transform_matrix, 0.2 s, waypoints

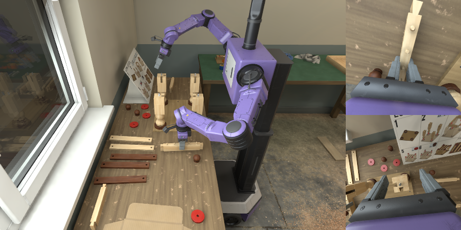R 544 -231 305, 43 0 -90, -1 -100 -1, 84. L 385 250 39, 0 0 -100, 8 -100 0, 21. Base. Camera 411 1128 897, 2 -80 -60, -100 -2 0
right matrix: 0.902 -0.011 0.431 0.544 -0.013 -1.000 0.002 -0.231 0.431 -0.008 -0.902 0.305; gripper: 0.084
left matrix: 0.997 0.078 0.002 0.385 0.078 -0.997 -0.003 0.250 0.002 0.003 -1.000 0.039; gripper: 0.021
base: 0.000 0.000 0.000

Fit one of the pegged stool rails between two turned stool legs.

right matrix: 0.902 -0.011 0.431 0.544 -0.013 -1.000 0.003 -0.232 0.431 -0.009 -0.902 0.305
left matrix: 0.990 0.138 -0.003 0.393 0.138 -0.990 0.004 0.243 -0.002 -0.005 -1.000 0.090; gripper: 0.008
